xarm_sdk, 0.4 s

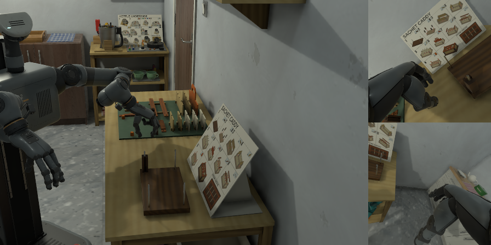R 535 -336 273, 0 0 -100, 100 0 0, 96, tips 17 -13 122, 29 106 123, 6 107 125, -18 107 121. L 476 259 146, 4 1 -100, -80 -60 -4, 35, tips 17 -21 124, 26 -72 124, 6 -72 124, -13 -40 66. Base. Camera 1363 -1011 879, -45 80 -40, 87 49 2
right.set_servo_cartesian([534.7, -336.0, 272.5, -179.9, -0.1, 90.0])
right.set_gripper_position(850)
right.move_thumb(16.8, -12.7, 121.9)
right.move_index(29.1, 106.0, 123.5)
right.move_middle(5.6, 107.0, 124.6)
right.move_ring(-18.0, 106.8, 121.1)
left.set_servo_cartesian([475.9, 259.5, 146.2, -177.7, -0.7, -53.4])
left.set_gripper_position(308)
left.move_thumb(16.8, -21.0, 123.7)
left.move_index(25.8, -72.1, 124.4)
left.move_middle(5.6, -72.5, 124.1)
left.move_ring(-13.1, -40.0, 66.5)
base.move(0.0, 0.0, 0.0)

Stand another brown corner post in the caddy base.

right.set_servo_cartesian([534.6, -335.7, 273.4, -180.0, 0.0, 90.0])
left.set_servo_cartesian([462.6, 282.5, 147.0, -177.6, -0.6, -53.3])
left.set_gripper_position(307)
left.move_thumb(16.9, -20.8, 123.7)
left.move_index(25.4, -72.2, 124.3)
left.move_middle(5.6, -71.8, 124.0)
left.move_ring(-13.3, -40.1, 65.8)
base.move(0.1, 0.0, 0.0)
